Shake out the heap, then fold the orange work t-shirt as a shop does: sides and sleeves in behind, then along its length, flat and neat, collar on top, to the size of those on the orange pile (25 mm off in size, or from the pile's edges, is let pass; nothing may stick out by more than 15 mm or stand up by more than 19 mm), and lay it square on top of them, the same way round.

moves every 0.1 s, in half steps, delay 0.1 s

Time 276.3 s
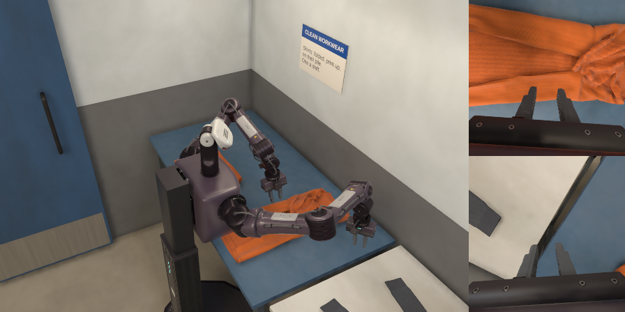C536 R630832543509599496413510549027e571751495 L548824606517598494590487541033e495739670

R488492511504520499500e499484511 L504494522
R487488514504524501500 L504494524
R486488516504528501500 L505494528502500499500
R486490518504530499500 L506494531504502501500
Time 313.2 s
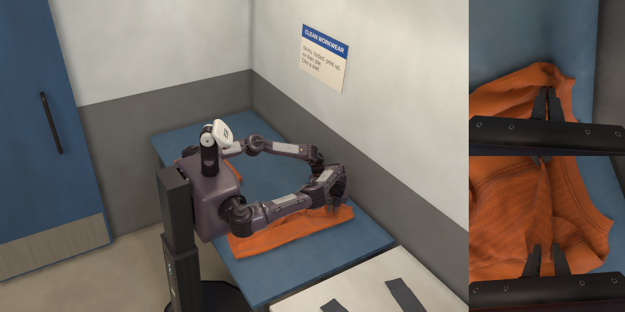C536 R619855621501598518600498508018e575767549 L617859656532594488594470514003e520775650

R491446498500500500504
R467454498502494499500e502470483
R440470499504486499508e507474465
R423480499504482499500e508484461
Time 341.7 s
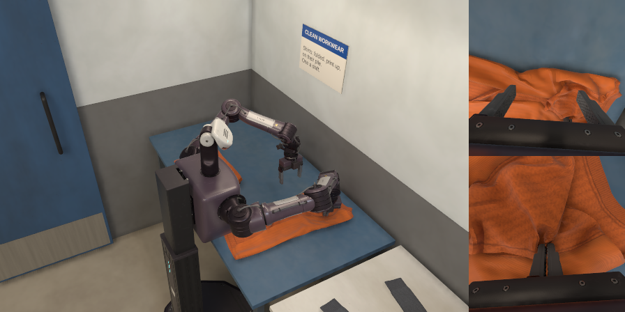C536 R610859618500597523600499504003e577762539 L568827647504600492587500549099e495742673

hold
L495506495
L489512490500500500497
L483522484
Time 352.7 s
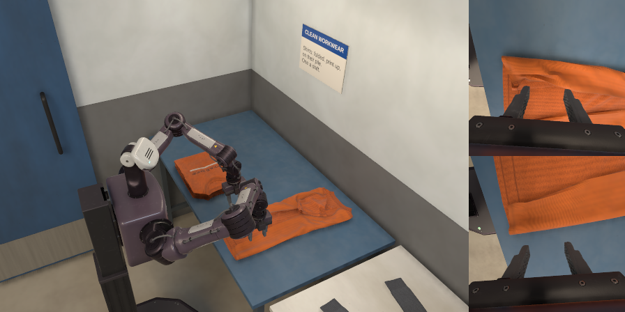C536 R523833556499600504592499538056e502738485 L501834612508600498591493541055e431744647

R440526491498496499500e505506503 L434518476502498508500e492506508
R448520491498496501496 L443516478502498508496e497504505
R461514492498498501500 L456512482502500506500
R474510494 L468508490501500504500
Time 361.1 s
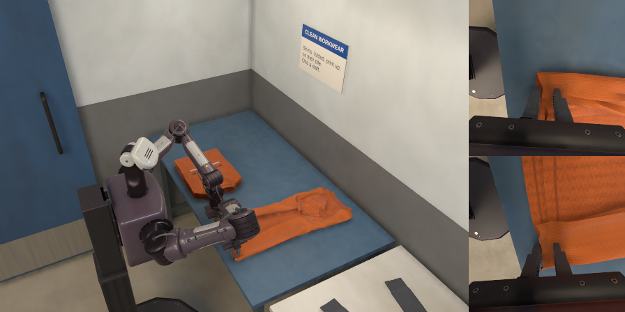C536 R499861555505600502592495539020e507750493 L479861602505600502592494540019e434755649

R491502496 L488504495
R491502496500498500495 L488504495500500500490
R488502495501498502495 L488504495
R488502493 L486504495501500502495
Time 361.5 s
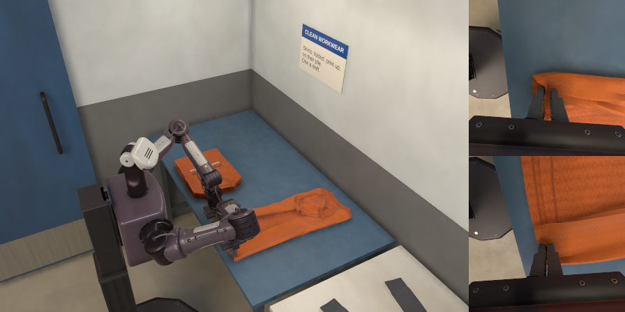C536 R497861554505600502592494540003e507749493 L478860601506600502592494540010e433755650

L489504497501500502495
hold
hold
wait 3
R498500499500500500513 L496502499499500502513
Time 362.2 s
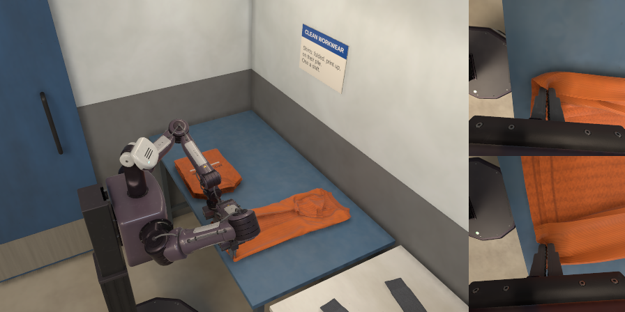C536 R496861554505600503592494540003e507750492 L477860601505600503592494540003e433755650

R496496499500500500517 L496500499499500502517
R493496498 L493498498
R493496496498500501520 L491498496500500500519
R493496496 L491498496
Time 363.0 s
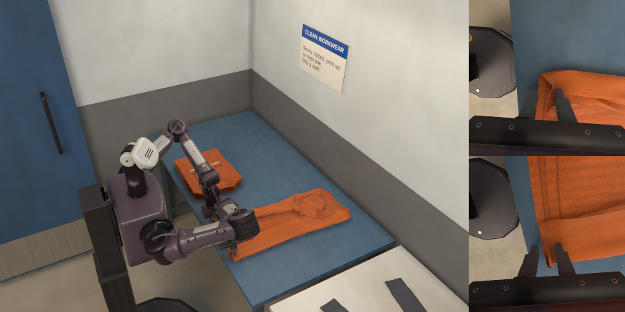C536 R495858553505600502592495539026e507748491 L475858600505600502592495540027e432754650

R512472505 L512472505
R517480508 L517480508
R519490508500500500503 L519490508500500500503
R511496503 L511496503
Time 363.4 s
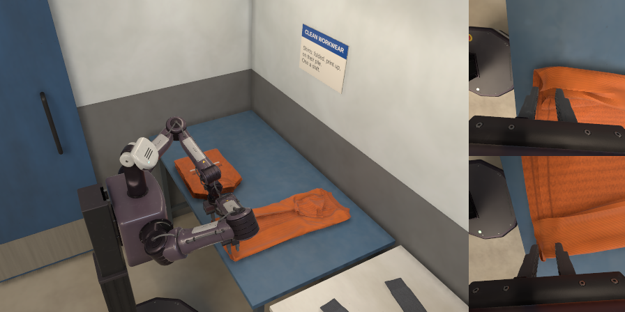C536 R498853555505600502592495539026e506746490 L478853602505600502592495540027e431752650

Le505494495
hold
hold
hold
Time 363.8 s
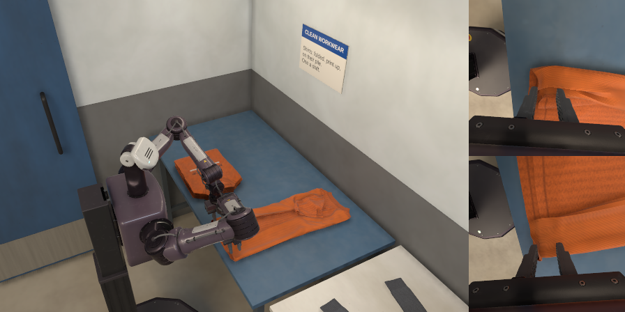C536 R499853555505600502592495539029e506746490 L479853602505600502592495540030e431751650

hold
R501502502 L500502500
R501506504499498502497 L501506502499500502497
R501510504497498505500 L501510504498502507500
R503514503498500507500e502506514 L502512506498502507500
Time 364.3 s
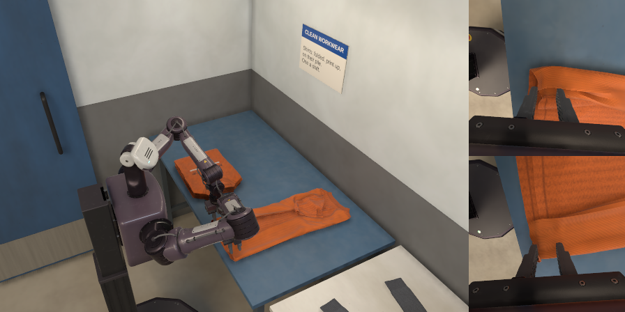C536 R499854555504600502592496540029e506746491 L480854602504600501592496540030e431751650

R503518503 L499516504499500504500
R501520502501500502500 L499520502
R498520499 L498520499
R498518499 L499518498
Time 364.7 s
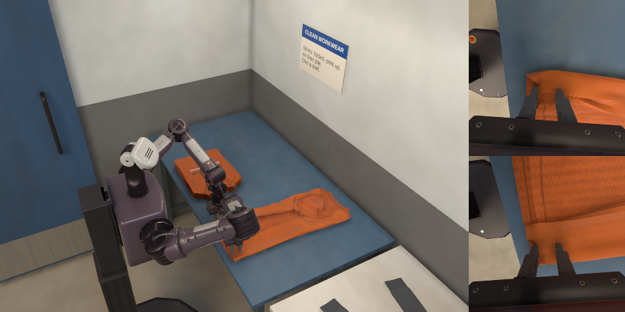C536 R500858556500600500592500540026e506748493 L480858604500600500592500539027e433754649

R498514499 L500514500
R498508499 L498508501
hold
L498506499
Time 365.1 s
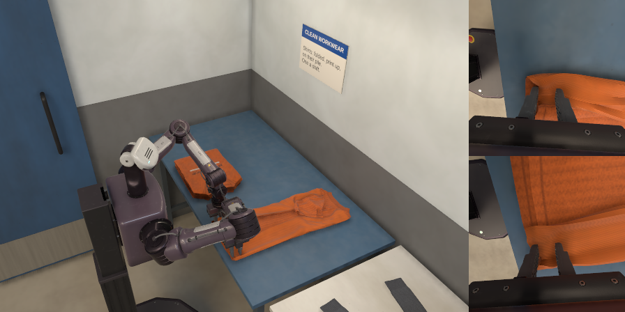C536 R500861556500600501592499540026e507750494 L480860603500600500592500539027e434755649

hold
hold
R498506499 L498508501501500498500
R498508499498500501490 L496510501502500493490
R498508499498500501490 L496510499500500494490
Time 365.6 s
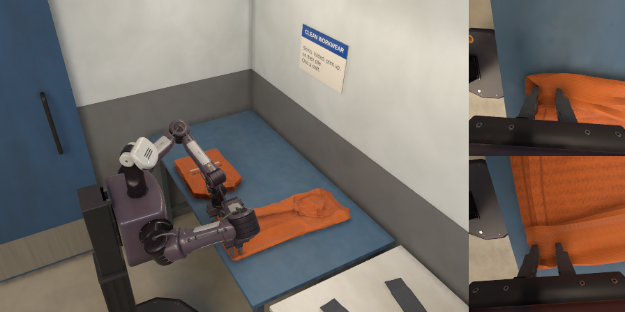C536 R500861556501600501592499540026e507750494 L480860603501600501592499539027e434755649

R498508499500500500490 L496510499499500498490
hold
L498510501
hold
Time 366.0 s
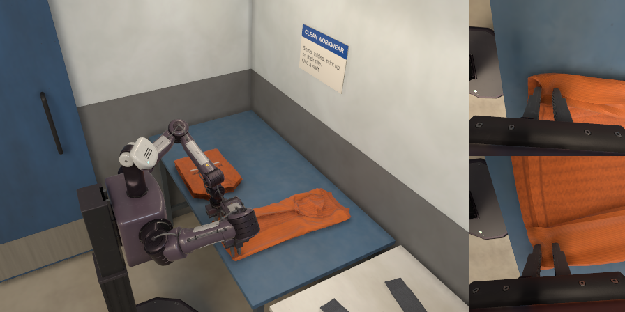C536 R499861556501600500592499540018e507750494 L480860603504600501592496539018e433755650

R499508498498500501494 L498510501501500502493
hold
hold
hold
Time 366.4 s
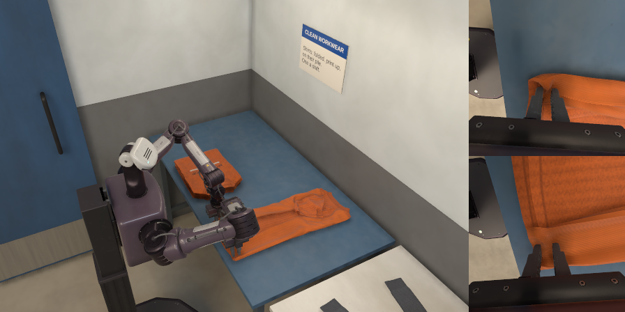C536 R500861556501600500592499540015e507750495 L480860603504600501592496539012e433755650

hold
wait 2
R500500500 L500500500
hold
hold
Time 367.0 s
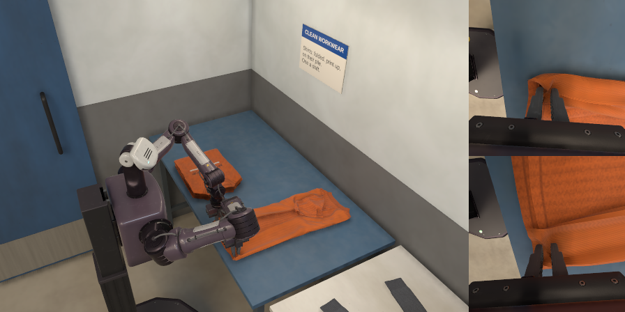C536 R500860556501600500592499540012e507750495 L480860603503600501592496539011e433755650

hold
L498502499500500500503
R498500499500500500494 L498500499500500500494
R497496497500500500494 L495496497500500500494
R495490497500500500494 L491490496500500500493
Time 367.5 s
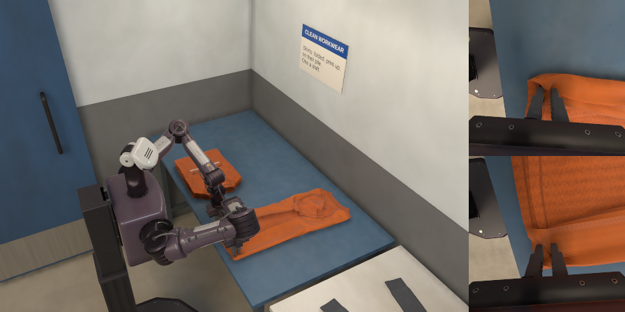C536 R500860556501600500592499540012e507750495 L480860603503600501592496539014e433755650

R493480496 L489482497499500498493
R490474494502500499495 L488476495499500498495
R490470494 L486470493
R490468494 L484468494
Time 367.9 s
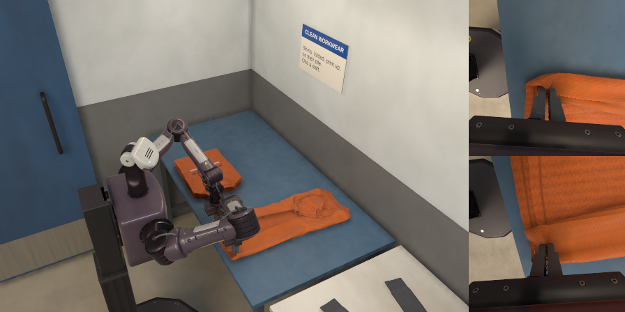C536 R499857556501600500592499540002e506748493 L478857603504600501592496539005e431754651

R493470496 L486472493502500499500
R493476496 L488476495
R493482496 L491482496
R495488497 L493488498
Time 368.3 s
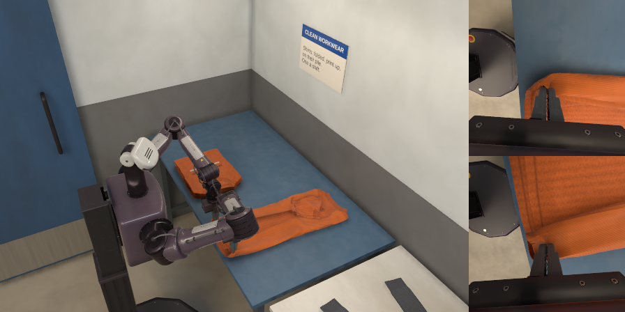C536 R497851555501600501592499540002e505745490 L476851602504600502592495539002e429751651

hold
L498498499
hold
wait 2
R498502499 L499504498
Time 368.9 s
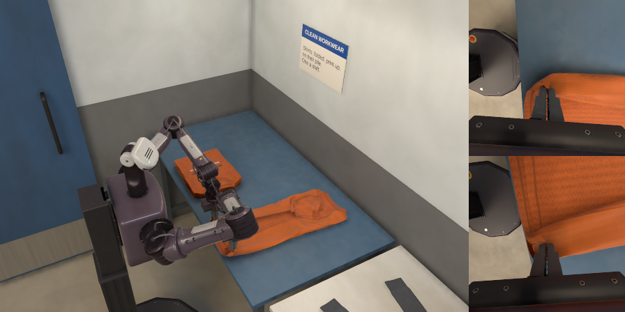C536 R497849555501600500592499540002e505744489 L475849601504600502592495539002e428750651

R498508501 L499508498
R501514502 L499514498
R501520502e503506512 L502520499
R501524502501500498500 L504524499
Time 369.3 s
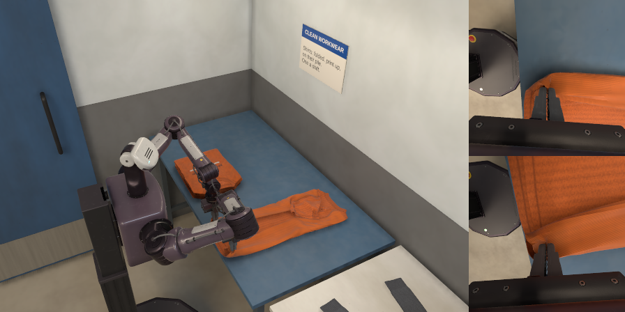C536 R497851555501600500592499540002e505745490 L475851601504600502592496540002e429751651

R501526502 L501526498e513510495
R500524500 L501524498
R498520501 L501520498
R498516501 L501514498
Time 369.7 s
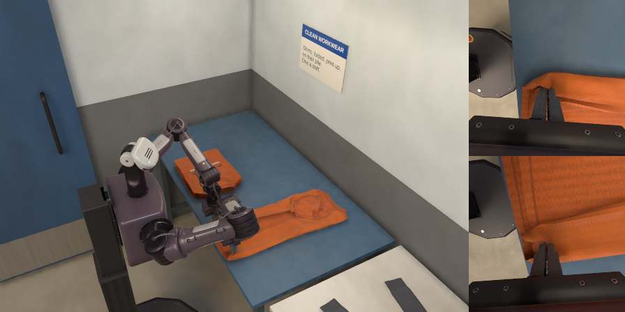C536 R497857555502600501592498540002e506748492 L476857601504600502592495539002e431753650

R500510500500502500500 L500510500
R500504500 L500506500
hold
hold
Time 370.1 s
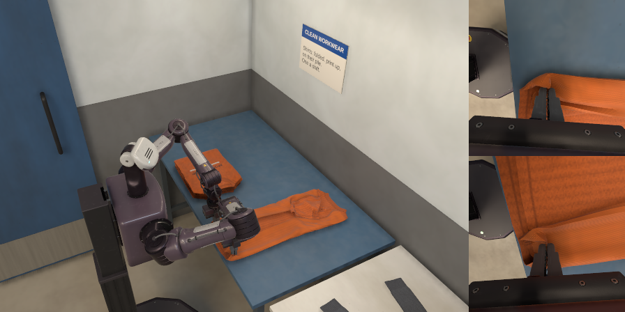C536 R497859556502600501592498539002e507749493 L477859601504600502592495539002e432755650

hold
R498500499500500500516 L498498499500498500516
hold
hold
hold
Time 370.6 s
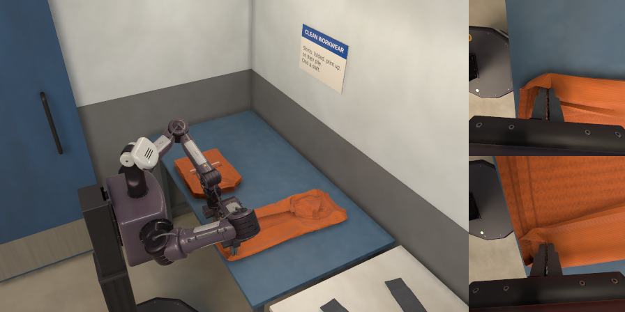C536 R497859556501600501592498539002e507750493 L477859601504600502591496540004e432755650

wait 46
R498498499500500500504 L498500499500500500504
R495498497 L495498497
R493496496500500500506 L493496496500500500506
R491494496 L490494494
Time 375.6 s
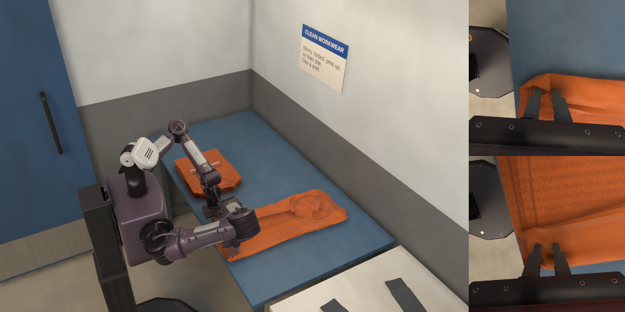C536 R497859556501600501592499539018e507749493 L476859601504600502591496540018e432755650

R489490497500500500511 L488492495500500500505
R491484496 L491484496
R495476497500500500504 L495476497500500500504
R495470497 L496470499
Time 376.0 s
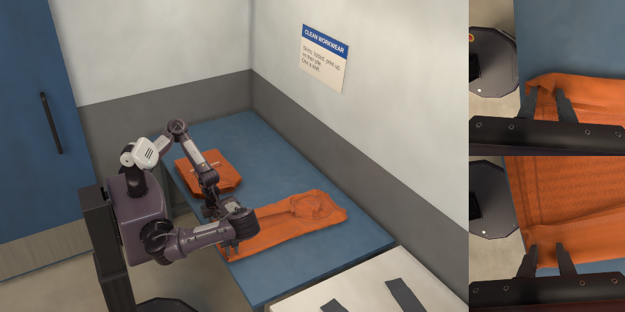C536 R495857555501600500592499539029e507748492 L474857600504600502591496540029e431754651

R495470497 L493470498
R495482497 L495482497
L499494498
hold
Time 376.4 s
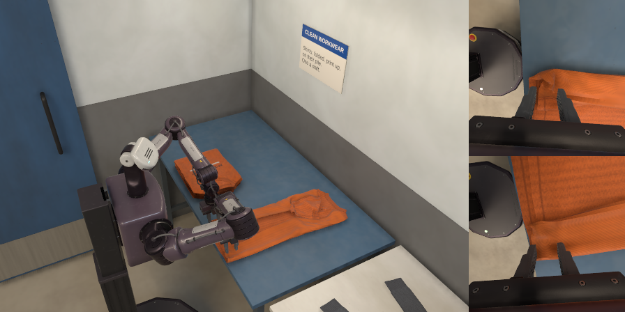C536 R494852554501600501592499539033e506746490 L474852600504600502591496540033e430751651

hold
R502498501 L502498501
R509498504 L509498504
R515498509 L519496508499502502500
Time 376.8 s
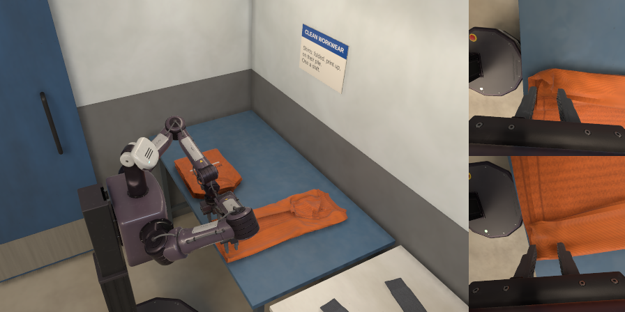C536 R495852555501600501592499539033e506746490 L474852600504600502591496540033e430751651

R521496509e498496509 L523496510e508494492
R526496512500498500500e499494511 L531496515499500502500
R528496513 L535496516499500502500
R528500513501500502500 L533498514499500502500
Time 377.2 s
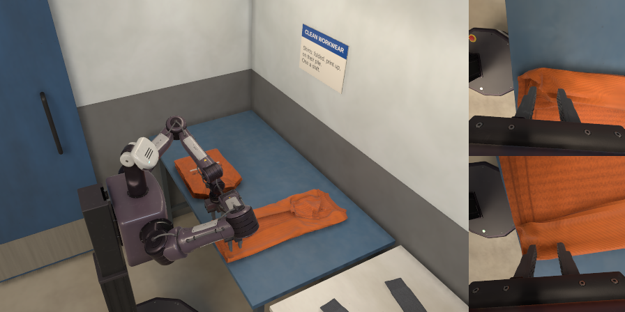C536 R500851557501600500592499540033e505745492 L480851603502600501592498540033e431750650

R528504513 L531504515499500502500
R521516511500500500500 L524516512
R512528507 L517528508
R507532502 L507532504
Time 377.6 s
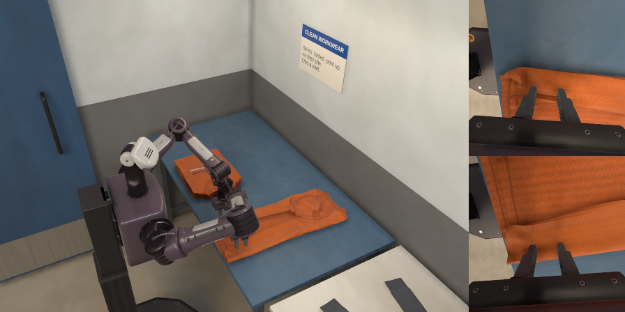C536 R506852560500600501592500540033e506747495 L486852606500600500592500540033e434752648

R502530499 L500530500
R498522501 L498522499
R498514499 L498516499
R498508499
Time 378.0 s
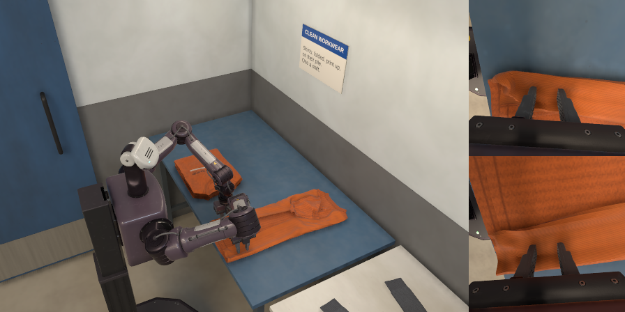C536 R507860561500600500592500540033e507751497 L488860607500600500592500539033e436756648

L498502499
hold
hold
hold
R495500497 L493502498
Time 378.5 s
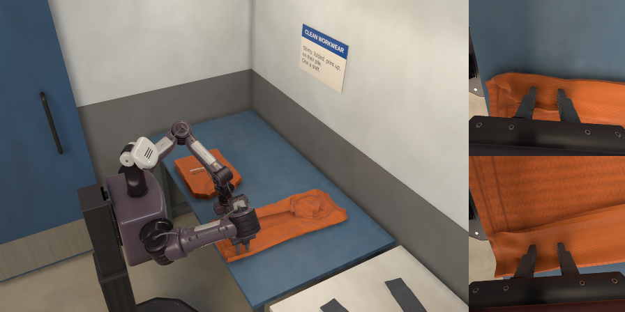C536 R507861561500600501592499540033e507751497 L488860606500600500592500539033e436756648

R493500496 L488502495
R488502495 L481502492
R483502492 L477502490
R479500489498500501500e499496502 L472502489
